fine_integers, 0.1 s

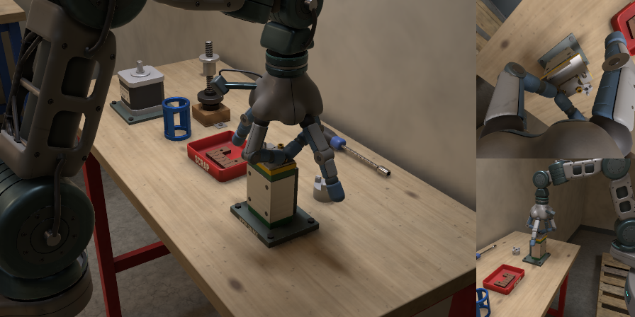R 600 -2 938, 0 0 -100, 99 15 0, 2, tips 0 -10 128, 110 0 149, 0 11 128, -110 0 149. Camera 147 -634 1396, 44 75 -50, 86 -51 -1
59958,-195,93846,20430,23796,-31,178,0,-1022,12760,11006,0,14859,0,1056,12764,-10994,0,14869

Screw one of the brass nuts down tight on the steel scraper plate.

59989,-194,93846,17168,26290,-49,593,0,-1323,12758,11081,0,14770,0,1358,12762,-11160,0,14753
